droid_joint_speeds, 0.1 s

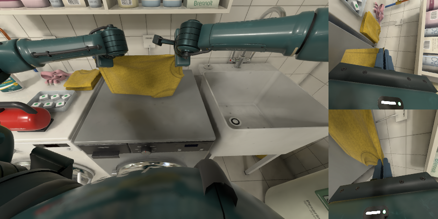R joints 109 0 -107 78 -123 52 -13, 611 127 245, 78 29 -56, 52 21 83, 4. L joints 98 61 -95 113 32 -114 -11, 496 441 250, 37 82 -43, 52 20 83, 3. Torso joints 390. Base. Head 18 47. Camera 105 24 467, 65 21 -74, 31 -95 0

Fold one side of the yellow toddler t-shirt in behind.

[-0.01, 0.09, -0.01, 0.22, 0.06, 0.09, 0.06, 1.00, 0.12, 0.04, -0.26, 0.21, 0.17, -0.06, 0.19, 1.00, -0.012, 0.000, 0.000, 0.00, 0.00, 0.00]
